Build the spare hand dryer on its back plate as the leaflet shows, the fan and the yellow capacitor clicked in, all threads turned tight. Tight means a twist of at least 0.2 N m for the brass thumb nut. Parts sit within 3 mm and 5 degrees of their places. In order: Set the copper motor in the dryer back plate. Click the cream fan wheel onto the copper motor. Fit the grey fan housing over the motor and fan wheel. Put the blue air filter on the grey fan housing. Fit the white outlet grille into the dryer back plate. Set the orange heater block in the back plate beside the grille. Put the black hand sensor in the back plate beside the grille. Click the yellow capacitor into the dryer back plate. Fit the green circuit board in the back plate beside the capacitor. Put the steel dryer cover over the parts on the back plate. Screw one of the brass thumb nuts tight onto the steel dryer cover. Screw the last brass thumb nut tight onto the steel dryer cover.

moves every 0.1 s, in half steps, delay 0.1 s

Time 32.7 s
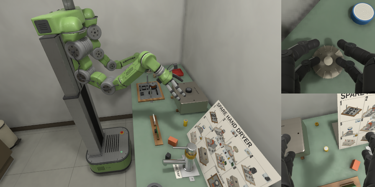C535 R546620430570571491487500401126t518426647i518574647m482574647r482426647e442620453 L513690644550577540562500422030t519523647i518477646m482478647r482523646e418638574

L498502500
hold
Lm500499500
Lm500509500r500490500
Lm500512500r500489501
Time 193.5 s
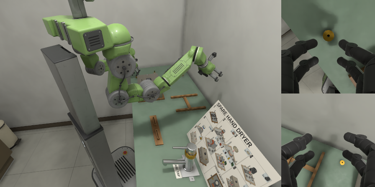C535 R604619461562571533547500412054t518465647i518535646m482535646r482465647e501611416 L472684605507599513586500450036t519526647i518474647m482474646r482526647e432615528

L502522507484504510500
L500526503491504505500
L500528500496502502500
L500526497
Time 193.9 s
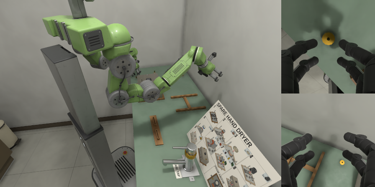C535 R604619460562571533547500412054t518465647i518535646m482535646r482465647e502611416 L472690607500600500585500447036t519526647i518474647m482474646r482526647e438608540

L500520500
L498516499
L498512499
L498508496
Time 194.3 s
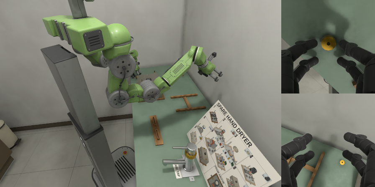C535 R604619460562571533547500412054t518465647i518535646m482535646r482465647e502611416 L472694607500600500585500447036t519526647i518474647m482474646r482526647e439609541

hold
hold
hold
Lt500494500i500505500m500505500r500495500
hold
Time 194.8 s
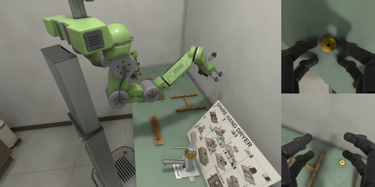C535 R604619460562571533547500412054t518465647i518535646m482535646r482465647e502611416 L473695607501600500585500447036t519526647i518474647m482474646r482526647e439609541

Lt500494500i500505500m500505500r500495500
Lt500494500i500505500m500505500r500495500
Lt500494499i500505500m500505500r500495500
Lt500499499i500501500m500505500r500495500
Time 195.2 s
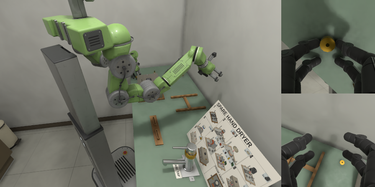C535 R604619460562571533547500412054t518465647i518535646m482535646r482465647e502611416 L473695607501600500585500447024t519518647i518479647m482481646r482519647e439609541

Li500500499m500505500r500494500
Lm500505500r500495500
Lm500505500r500494500
Lm500505500r500494500
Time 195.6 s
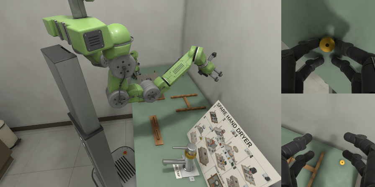C535 R604619460562571533547500412054t518465647i518535646m482535646r482465647e502611416 L473695607500600500585500447025t519518647i518478647m482487647r482513647e439609541

Lm500505500r500494500
Lm500505500r500494500
Lm500505500
Lt500494498i500508498m500507497r500492496
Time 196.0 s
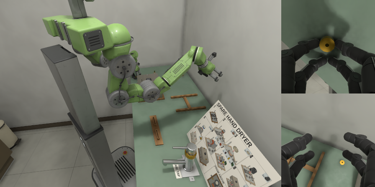C535 R604619460562571533547500412054t518465647i518535646m482535646r482465647e502611416 L473695607501600500585500447025t519518647i518478646m482492647r482506647e439609541

Lt500482493i500525490m500523487r500476486
Lt500473486i500538479m500535474r500464473
Lt500471484i500541476m500538471r500462470
Lt500471484i500541476m500538471r500461470
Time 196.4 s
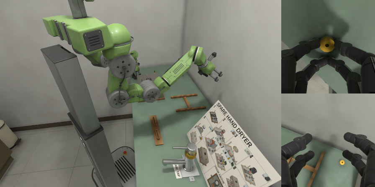C535 R604619460562571533547500412054t518465647i518535646m482535646r482465647e502611416 L473695607500600500585500447019t519516646i518481646m482494646r482504646e439609541

hold
hold
L500476497
L501454496
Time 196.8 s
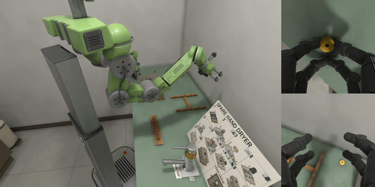C535 R604619460562571533547500412054t518465647i518535646m482535646r482465647e502611416 L473695607501600500585500447019t519515646i518481645m482495645r482504645e439609541

L503432490503502500500
L507424479505508497500e491506464
Re504506501 L517420464518516491500e480534434
L522420448527522486500e470550408
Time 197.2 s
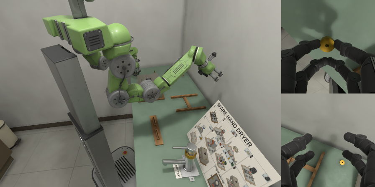C535 R604619461562571533547500412054t518465647i518535646m482535646r482465647e501611416 L474683606502600502583500445019t519515646i518481645m482495645r482504645e437609536

L525424438538528482500e461556393
L530422436543532479500
L532428433526534490500
L538434433496534507500
